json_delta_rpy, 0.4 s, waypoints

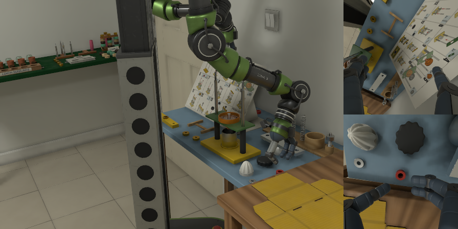R 348 -220 51, 0 0 -100, 72 70 0, 36, tips 0 -27 130, 12 26 130, -12 26 130. L 220 207 281, 0 0 -100, 50 86 0, 126, tips 0 74 145, 12 -74 147, -12 -73 147. Base. Camera 59 -1466 732, -5 93 -37, 100 2 -7

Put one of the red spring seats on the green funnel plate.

{"right": {"position": {"x": -0.7, "y": -0.5, "z": -26.9}, "grip": 0.28, "thumb": {"thumb_x": 0.0, "thumb_y": 0.5, "thumb_z": -0.7}, "index": {"index_x": 0.0, "index_y": 0.1, "index_z": -0.1}, "middle": {"middle_x": 0.0, "middle_y": -0.7, "middle_z": -0.7}}, "left": {"rotation": {"roll": -0.1, "pitch": 0.1, "yaw": 0.0}, "thumb": {"thumb_x": 0.0, "thumb_y": 0.6, "thumb_z": -0.2}, "index": {"index_x": 0.0, "index_y": -0.2, "index_z": -0.3}, "middle": {"middle_x": 0.0, "middle_y": -0.8, "middle_z": -0.3}}, "base": {"forward": 0.0, "left": -0.1, "turn_left": 0.0}}
